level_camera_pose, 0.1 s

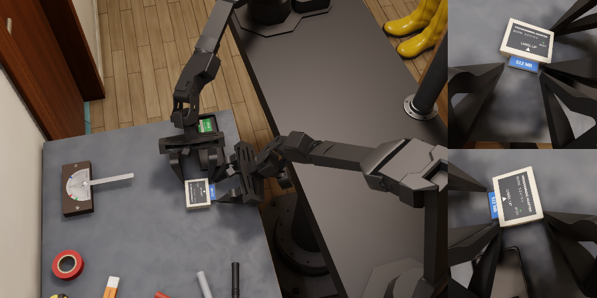R -93 967 544, 6 80 -59, -99 -1 -12, 54. L -35 966 512, -69 72 -9, -13 0 99, 51. Camera 979, -2 84 54, 100 3 0
R477742386506580441401499488054 L491741378431572491487500599051

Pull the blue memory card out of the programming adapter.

R477742386506580441401499488044 L490742378431572491487500599051
